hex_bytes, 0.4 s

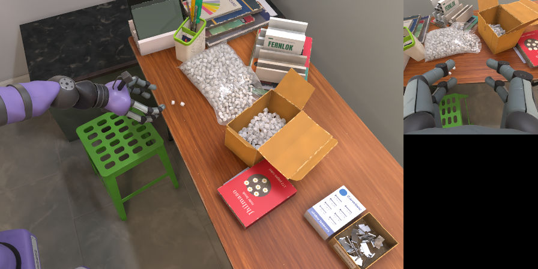R -142 717 585, 72 59 38, 39 11 -91, 53, tips 18 -34 146, 18 35 146, -18 35 146, -18 -35 146. Camera 917, -1 83 55, 100 1 0

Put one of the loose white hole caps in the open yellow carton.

7AC6A99417F980079D932800800800800800800800800800800800800
